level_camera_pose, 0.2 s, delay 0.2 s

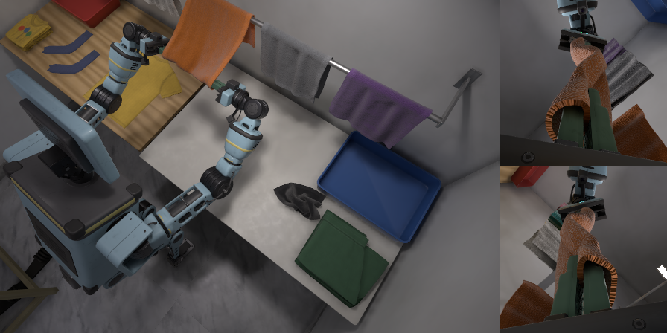R -184 851 652, -80 0 60, -52 -51 -69, 4. L -328 851 765, 80 0 -60, 52 51 69, 4. Base. Camera 1267, -4 94 35, 100 5 0
R454713413420500560448449431004 L418713441580500440552551569004 B500500500

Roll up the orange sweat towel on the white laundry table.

R455713412420500560448449431006 L417713442580500440552551569005
